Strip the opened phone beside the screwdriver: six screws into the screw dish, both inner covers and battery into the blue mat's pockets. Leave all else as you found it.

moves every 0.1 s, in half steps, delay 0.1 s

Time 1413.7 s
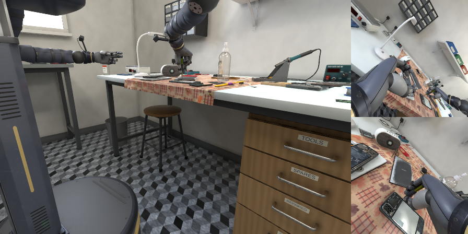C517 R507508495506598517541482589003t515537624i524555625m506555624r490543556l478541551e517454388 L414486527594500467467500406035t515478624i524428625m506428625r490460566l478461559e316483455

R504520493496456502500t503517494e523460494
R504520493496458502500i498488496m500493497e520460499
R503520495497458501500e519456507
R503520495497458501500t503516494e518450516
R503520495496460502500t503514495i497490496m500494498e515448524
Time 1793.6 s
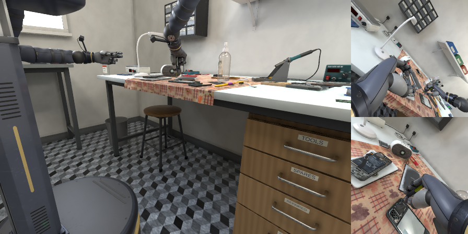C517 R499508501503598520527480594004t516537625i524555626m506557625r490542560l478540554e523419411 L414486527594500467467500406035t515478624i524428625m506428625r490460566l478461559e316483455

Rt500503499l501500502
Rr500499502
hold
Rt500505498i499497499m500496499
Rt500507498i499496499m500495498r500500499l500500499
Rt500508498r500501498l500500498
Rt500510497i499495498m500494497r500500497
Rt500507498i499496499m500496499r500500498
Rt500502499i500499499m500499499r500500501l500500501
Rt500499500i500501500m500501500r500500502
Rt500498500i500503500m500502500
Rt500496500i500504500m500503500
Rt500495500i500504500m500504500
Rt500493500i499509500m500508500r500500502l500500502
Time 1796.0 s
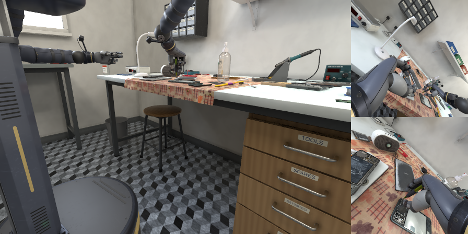C517 R499508502510598516561481577023t515528624i524566626m506565625r490540566l479539559e519423419 L414486527594500467467500406035t515478624i524428625m506428625r490460566l478461559e316483455

R498518499497574501500e452542557
R497520501497572501500e448538555
R497520501496562502500
R498518499496546502500
R499520497497524501500
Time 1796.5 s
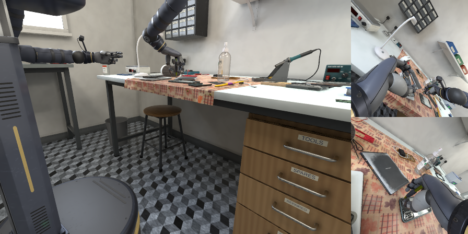C517 R499508503517598507595482524023t515528624i524566626m506565625r490540566l479539559e507431433 L414486528594500467467500406035t515478624i524428625m506428625r490460566l478461559e316483455

hold
hold
hold
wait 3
Rt500505500i500494500m500496500
hold
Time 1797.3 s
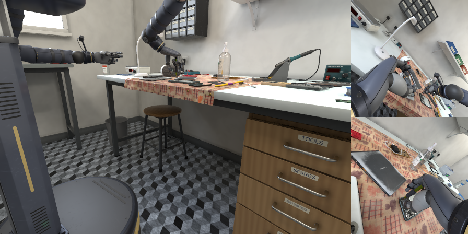C517 R499508502518598505597481514023t515528624i524566626m506565625r490540566l479539559e505433435 L414486527594500467467500406035t515478624i524428625m506428625r490460566l478461559e316483455

Rt499505500i500493499m500495500
Rt499505500i500494499m500495500
Rt500504500m500495500
Rt500505500i500497500m500496500
Rt501504498i499498499m500499499r500500499
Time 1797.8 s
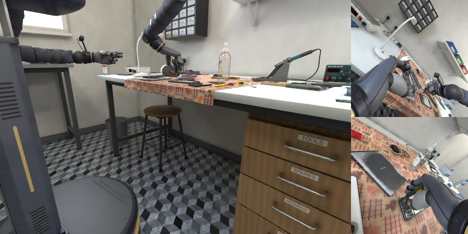C517 R499508502518598505597481514008t515535625i524558625m506558625r490540566l479539559e505433435 L414486527594500467467500406035t515478624i524428625m506428625r490460566l478461559e316483455

Rt501511496i499495498m500497498r500500497l500500498
Rt502518492i498492496m500493496
Rt502517493r500500497l501500497
R500518496t502518494i498491497m499493497r500500497
R500518496499496502500t502517494r500500497l501501497
R502518497499490502500r500500497
R503518495497486501500i498490496r500500497l500500498
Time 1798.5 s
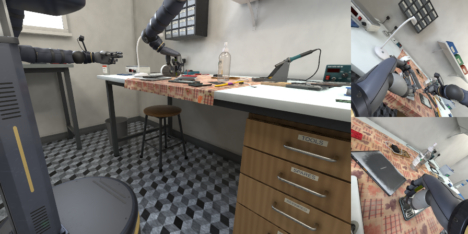C517 R499508502518598505597481515003t515538624i524557625m506556624r490540561l479539556e505433434 L414486528594500467467500406035t515478624i524428625m506428625r490460566l478461559e316483455

R503518495497484501500l500500498
R502518497497482501500t501517493r500501497l500500498
R502518497496478502500
R503518495498474503500
R503518495499472502500r499501499l500501499e519488481
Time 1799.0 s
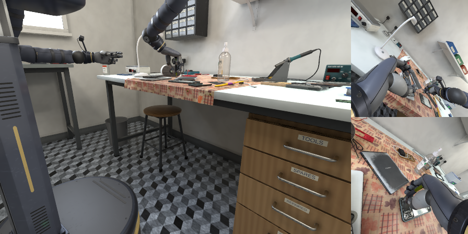C517 R499508502517598508593481531003t516538624i524556625m505555624r490541557l479540552e509431431 L414486527594500467467500406035t515478624i524428625m506428625r490460566l478461559e316483455

R502518494497472501500
R503518495497474501500
R503518495499476502500i498490496r500502499l500501499
R503518495499478502500
R502518497497482501500
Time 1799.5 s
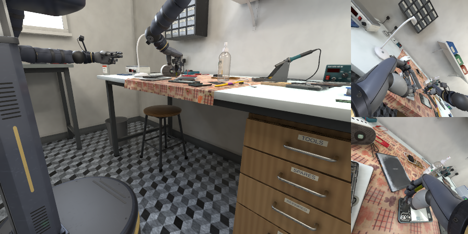C517 R499508502515598512583481552002t516538624i524556625m505555624r490542556l478541551e514427426 L414486528594500467467500406035t515478624i524428625m506428625r490460566l478461559e316483455

R502518497497486501500
R502518497497488501500
R502518497497492501500
Rt500517493
hold
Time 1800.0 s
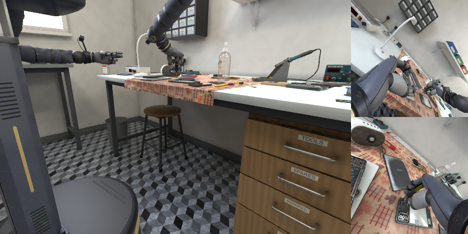C517 R499508502513598513576481563002t515538624i524556625m505555624r490543556l478542551e516426423 L414486527594500467467500406035t515478624i524428625m506428625r490460566l478461559e316483455

hold
hold
hold
hold
hold
R503518495499496502500
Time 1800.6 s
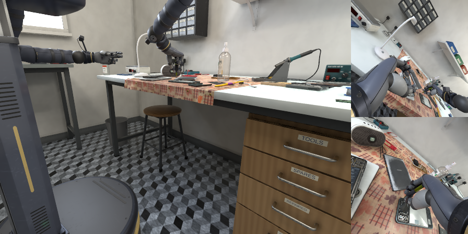C517 R499508502513598513576481563002t515538624i524556625m505555624r490543556l478542551e516426423 L414486527594500467467500406035t515478624i524428625m506428625r490460566l478461559e316483455

R503518495499492502500
R503518495497488501500
R503518495497484501500i497490496m501496498e504494493
R503518495497482501500
R503518495497480501500
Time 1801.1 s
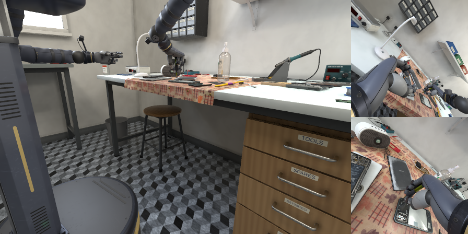C517 R499508502512598515568481570003t515538623i524556625m506555624r490543556l478542551e517425421 L414486527594500467467500406035t515478624i524428625m506428625r490460566l478461559e316483455

R503518495497476501500
R503518495497474501500t499516494i498489496
R503518495497472501500
R503518495497472501500
R503518495497476501500t503518493i497491497m499493497e506492490
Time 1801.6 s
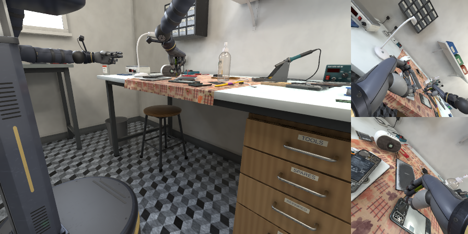C517 R499508502508598517550481585003t514538624i524556625m506556624r490543556l478542551e520422416 L414486527594500467467500406035t515478624i524428625m506428625r490460566l478461559e316483455

R505518496497478501500
R504518498497480501500
R505518496499484502500
R503518495499488502500
R502518497497490501500
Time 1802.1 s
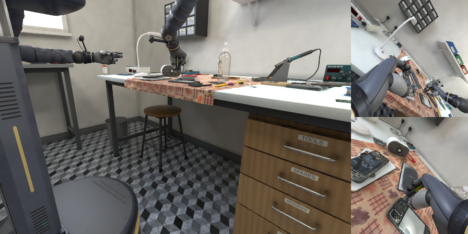C517 R500508501505598519534481592002t515538624i523556625m505555624r490543556l478542551e522420413 L414486527594500467467500406035t515478624i524428625m506428625r490460566l478461559e316483455

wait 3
Rt501517493
hold
hold
R504518498497496501500
R504518498497492501500
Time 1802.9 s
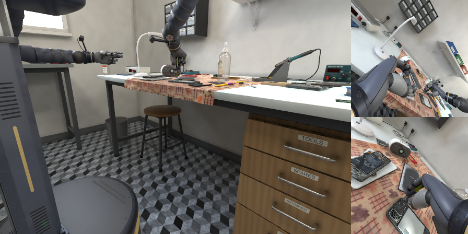C517 R500508501504598518530481593002t515538624i523556625m505555624r490543556l478542551e522419412 L414486527594500467467500406035t515478624i524428625m506428625r490460566l478461559e316483455

R504518498497488501500
R504518498497486501500
R504518498497482501500
R504518498497480501500
R505518496499476502500
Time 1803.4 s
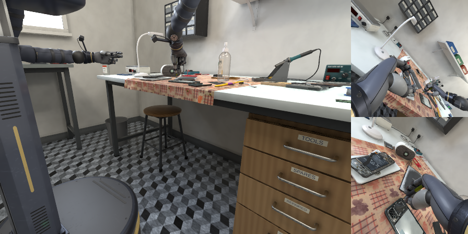C517 R500508502502598518517482597002t515538624i523556625m505555624r490543556l478542551e523418411 L414486527594500467467500406035t515478624i524428625m506428625r490460566l478461559e316483455

R505518496500474500500
R504518498498472499500t500518493
R504518498497472501500
R503518499497476501500
R503518499498478499500
